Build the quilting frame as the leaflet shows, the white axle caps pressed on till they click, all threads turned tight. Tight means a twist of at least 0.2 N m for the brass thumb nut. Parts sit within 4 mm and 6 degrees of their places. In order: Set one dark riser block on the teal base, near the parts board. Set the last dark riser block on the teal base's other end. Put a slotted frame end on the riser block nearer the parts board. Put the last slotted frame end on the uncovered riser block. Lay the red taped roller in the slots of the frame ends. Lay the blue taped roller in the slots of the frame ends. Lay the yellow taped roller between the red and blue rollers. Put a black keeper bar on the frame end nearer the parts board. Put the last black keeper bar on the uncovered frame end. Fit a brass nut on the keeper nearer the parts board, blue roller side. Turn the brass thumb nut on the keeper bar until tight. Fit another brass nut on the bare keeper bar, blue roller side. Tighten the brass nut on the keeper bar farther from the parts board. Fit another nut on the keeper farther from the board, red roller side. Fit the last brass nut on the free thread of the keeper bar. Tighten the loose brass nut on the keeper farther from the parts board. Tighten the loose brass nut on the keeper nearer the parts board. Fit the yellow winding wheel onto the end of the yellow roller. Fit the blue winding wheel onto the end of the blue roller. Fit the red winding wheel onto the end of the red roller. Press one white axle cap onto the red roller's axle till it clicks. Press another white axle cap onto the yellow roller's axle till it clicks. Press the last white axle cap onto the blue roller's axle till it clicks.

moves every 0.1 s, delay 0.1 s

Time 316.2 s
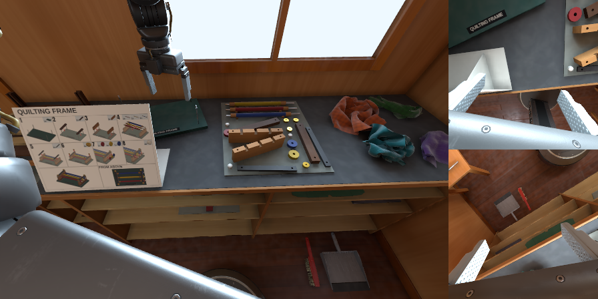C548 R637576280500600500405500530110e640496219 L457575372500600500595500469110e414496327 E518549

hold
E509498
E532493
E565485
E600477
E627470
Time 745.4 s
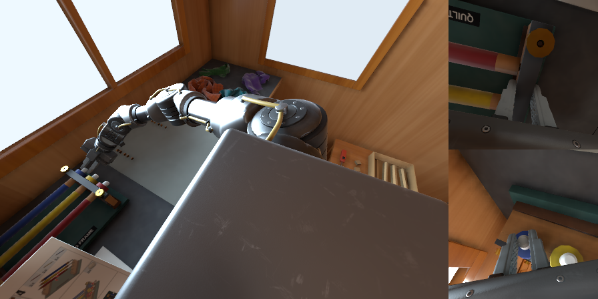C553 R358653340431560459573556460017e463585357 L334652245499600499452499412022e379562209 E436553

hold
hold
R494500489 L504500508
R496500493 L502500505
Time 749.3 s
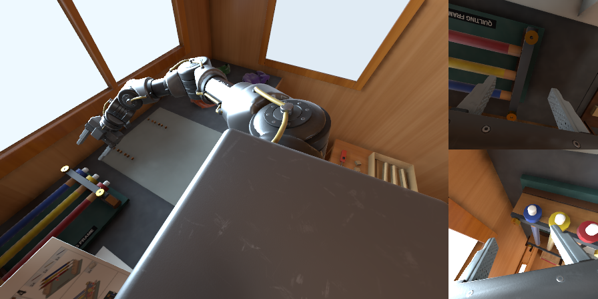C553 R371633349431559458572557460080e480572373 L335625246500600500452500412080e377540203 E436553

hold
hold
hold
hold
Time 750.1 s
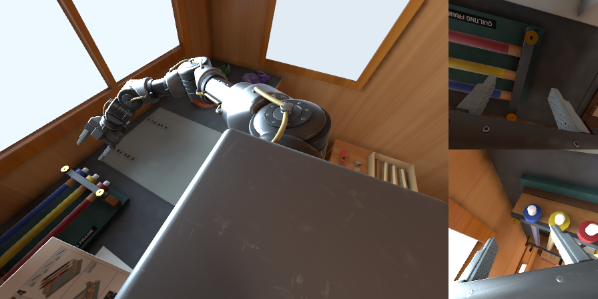C553 R371633349431559458572557460080e480572373 L335625246500600500452500412080e377540203 E436553

hold
hold
hold
hold
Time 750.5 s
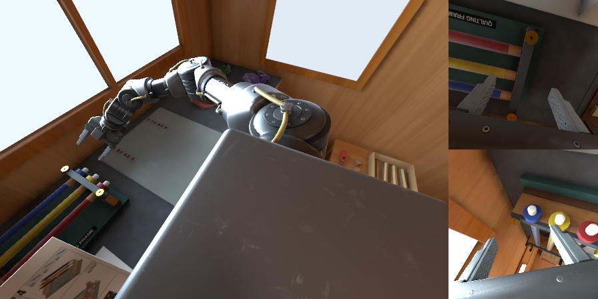C553 R371633349431559458572557460080e480572373 L335625246500600500452500412080e377540203 E436553

done
